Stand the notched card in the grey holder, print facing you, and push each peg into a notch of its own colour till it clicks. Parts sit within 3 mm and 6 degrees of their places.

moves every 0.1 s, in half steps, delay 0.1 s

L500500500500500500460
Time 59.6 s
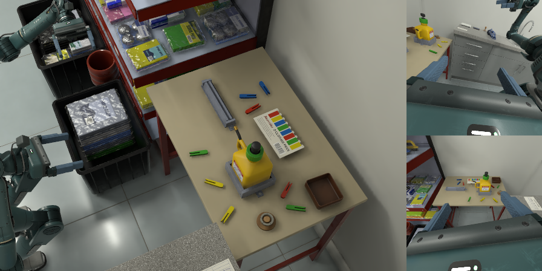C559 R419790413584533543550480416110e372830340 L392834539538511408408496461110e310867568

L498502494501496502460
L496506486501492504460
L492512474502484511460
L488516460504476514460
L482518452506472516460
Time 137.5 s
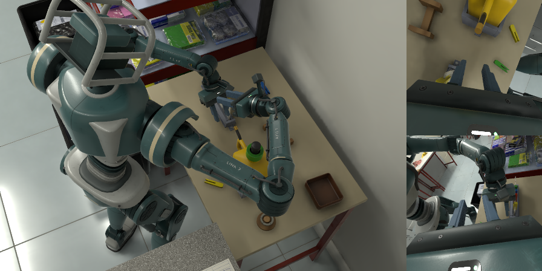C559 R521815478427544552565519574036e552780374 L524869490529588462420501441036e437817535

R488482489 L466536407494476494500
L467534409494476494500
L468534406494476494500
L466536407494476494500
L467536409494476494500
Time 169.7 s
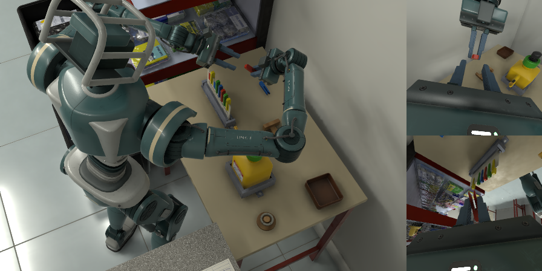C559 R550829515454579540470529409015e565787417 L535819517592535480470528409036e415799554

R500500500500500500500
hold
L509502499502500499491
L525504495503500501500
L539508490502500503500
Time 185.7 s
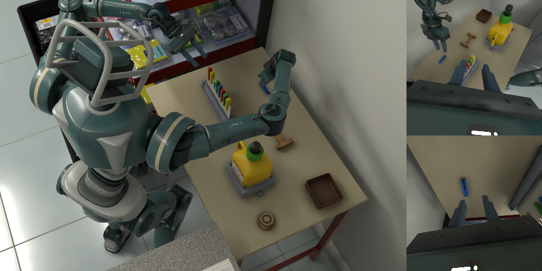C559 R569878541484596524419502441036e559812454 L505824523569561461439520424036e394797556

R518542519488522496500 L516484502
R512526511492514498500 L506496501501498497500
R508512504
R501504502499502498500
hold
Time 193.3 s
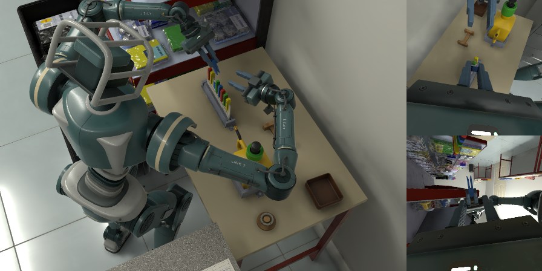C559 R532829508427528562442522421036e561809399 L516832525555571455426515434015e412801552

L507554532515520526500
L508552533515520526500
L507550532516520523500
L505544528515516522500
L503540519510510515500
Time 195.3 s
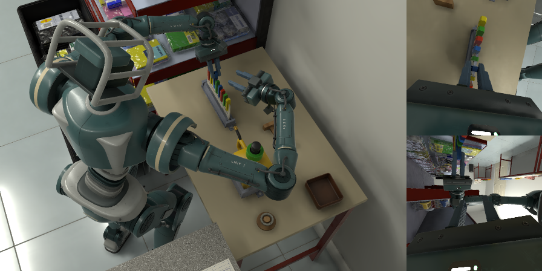C559 R532829508427528562442522421036e561809399 L518863535521588457410500457015e434809540

L501528502
L501522502
L499518503
L498516501
L498518501500500500500
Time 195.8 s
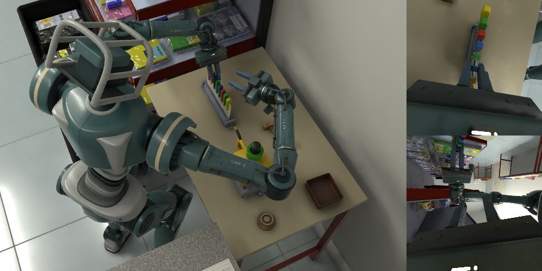C559 R532829508427528562442522421036e561809399 L519869535521587456410500457015e435813539

L499522498
L499520498
L497522499
hold
L498520501499500503500
L498510501
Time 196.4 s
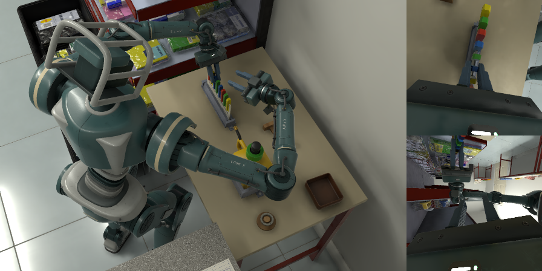C559 R531829508427528562442522421036e561809399 L519869535522587456410501457015e435814539

L497500499
hold
L499498498
hold
hold
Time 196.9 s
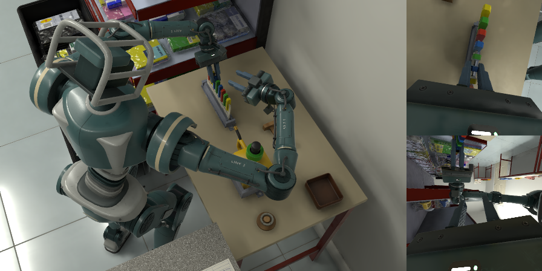C559 R532829508427528562442522421036e561809399 L519869535521587456410500456015e435813539

hold
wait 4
L499498498500500500510
hold
L498500501
hold
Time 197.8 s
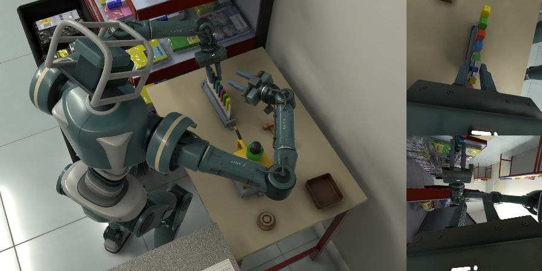C559 R532829508427528562442522421036e561809399 L519869535521588457410500456025e435813539

L501494502498500501511
L500480500
L500462500
L500444500
L500428500
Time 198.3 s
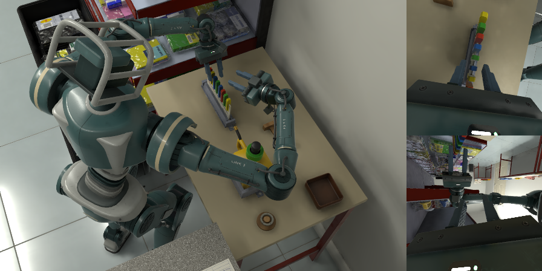C559 R532829508427528562442522421036e561809399 L518863535521587456410499456036e435811540

L500416500
L500420500
L500440500
L502464499
L502486499
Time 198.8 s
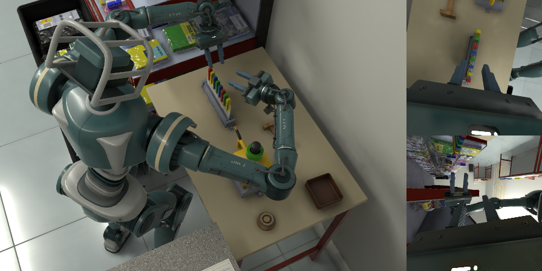C559 R532829508427528562442522421036e561809399 L518844535521587456410499457036e434801540

L500498500
Le496494501
hold
hold
hold
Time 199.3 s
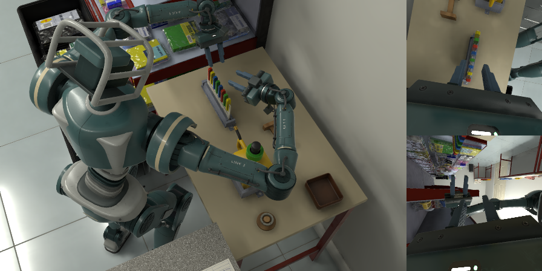C559 R532829508427528562442522421036e561809399 L518843535521587456410499457036e435799540

hold
hold
L501502502
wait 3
L498514504503500501500
L493532512
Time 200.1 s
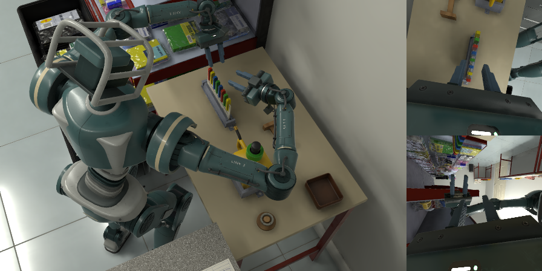C559 R532829508427528562442522421036e561809399 L519844535521587456410499457036e435799540

L490556521504500502500
L489572527507500503500
L492574520
L495562511503500501500
L498550504
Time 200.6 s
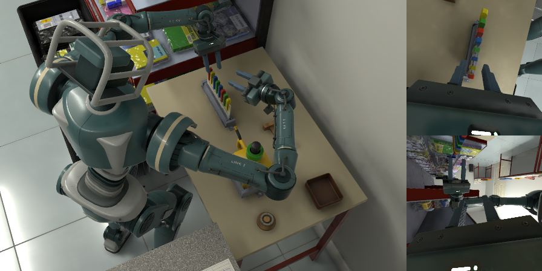C559 R532829508427528562442522421036e561809399 L516860540519589459410500457036e434806541

L498540501
L500530500
L500518500
L500508500
hold
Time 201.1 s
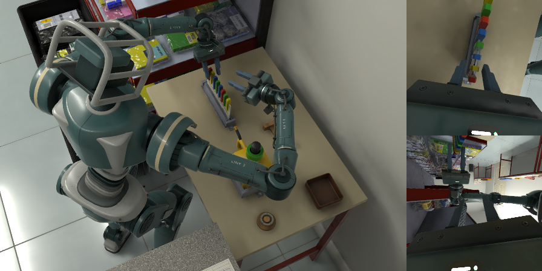C559 R532829508427528562442522421036e561809399 L516868540519590460410500457036e434811540

hold
L502500499500500500464
hold
hold
hold
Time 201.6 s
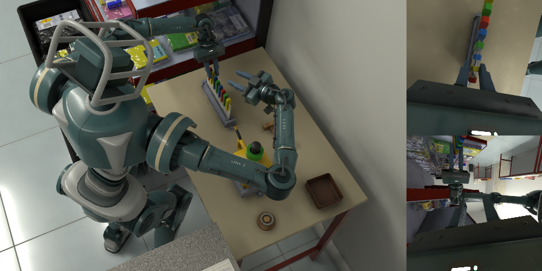C559 R532829508427528562442522421036e561809399 L516869540519590460410500456017e435812540

hold
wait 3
L499502498
L499504498497500499500
L498510501
L498518501497500499500
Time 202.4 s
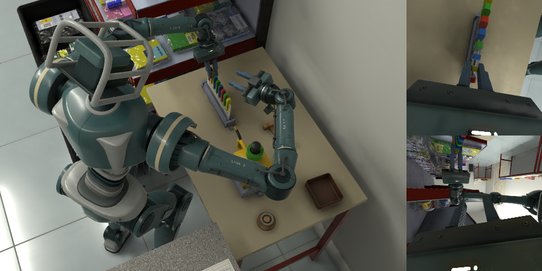C559 R532829508427528562442522421036e561809399 L516869540520589460410500456015e434812540

L500522500
L501526497
L499530498
L498532501
hold
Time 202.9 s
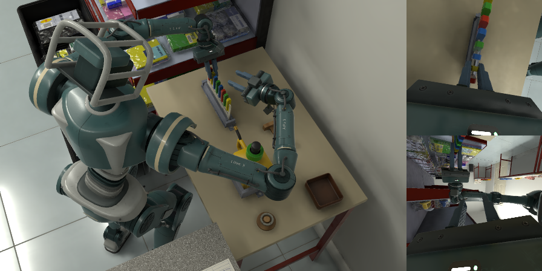C559 R531829508427528562442522421036e561809399 L516869540521589458410500456015e434813540

L498524501
L500514500
L500506500
L499502498
hold
